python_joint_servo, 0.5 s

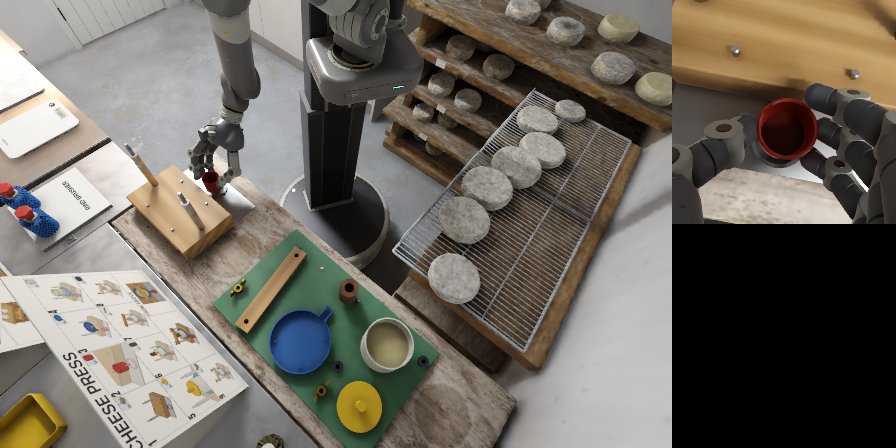R joints 57 46 -30 141 122 64 -89, 175 -457 68, 38 -52 -76, -78 -63 4, 44, tips 0 -32 175, 30 24 177, 0 35 179, -30 26 177. Torso joints 906. Base. Camera 827 -331 856, -44 19 -88, 31 95 5
arm.servo_j([1.003, 0.806, -0.525, 2.458, 2.122, 1.114, -1.554])
arm.gripper.move(0.044)
arm.move_thumb(0.000, -0.032, 0.175)
arm.move_index(0.030, 0.024, 0.177)
arm.move_middle(0.000, 0.035, 0.179)
arm.move_ring(-0.030, 0.026, 0.177)
torso.move(0.906)
base.move(0.000, 0.000, 0.000)

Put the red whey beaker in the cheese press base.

arm.servo_j([1.004, 0.843, -0.517, 2.452, 2.137, 1.143, -1.577])
arm.gripper.move(0.029)
arm.move_thumb(0.000, -0.023, 0.173)
arm.move_index(0.030, 0.025, 0.176)
arm.move_middle(0.000, 0.021, 0.176)
arm.move_ring(-0.030, 0.025, 0.176)
